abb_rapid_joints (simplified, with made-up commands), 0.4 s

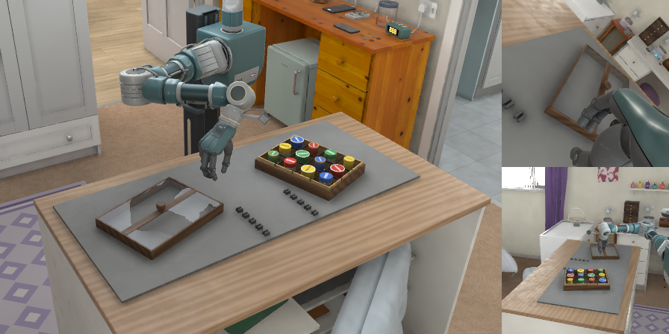R joints 120 80 -113 107 -118 109 -72, 443 -480 1042, -1 1 -100, 1 -100 -1, 29, tips 15 25 124, 23 69 125, 6 69 125, -10 40 66, -21 39 60. Torso joints 677. Base. Camera 1402 -1500 1913, -54 66 -52, 75 66 4
MoveAbsJ [120.2,79.7,-113.1,106.9,-117.9,109.3,-71.9], v10, fine, tool0;
g_MoveTo 28.7;
Set_thumb [15.2,25.1,124.2];
Set_index [23.3,68.6,125.1];
Set_middle [6.0,69.0,125.1];
Set_ring [-10.1,40.1,66.0];
Set_little [-21.5,38.9,59.9];
Set_torso [676.8];
Set_base [0.0,0.0,0.0];

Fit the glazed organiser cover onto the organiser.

MoveAbsJ [123.1,82.8,-116.9,92.3,-121.9,109.1,-74.3], v300, fine, tool0;
g_MoveTo 30.2;
Set_thumb [15.3,24.5,124.3];
Set_index [23.3,69.0,125.2];
Set_middle [6.0,69.7,125.2];
Set_ring [-10.2,39.9,66.2];
Set_little [-21.2,39.0,60.2];
